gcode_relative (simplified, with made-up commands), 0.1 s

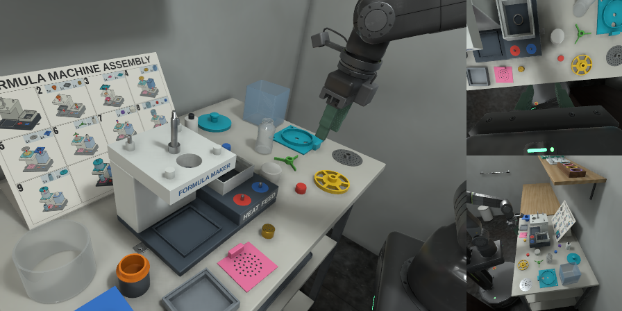R 354 -73 237, 13 -4 -99, -25 -97 0, 44. Base. Camera 286 524 516, 34 -77 -54, -88 -46 9

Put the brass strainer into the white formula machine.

G91 G1 X6.5 Y11.7 Z-18.2 A0.1 B0.8 C0.1 S37.5
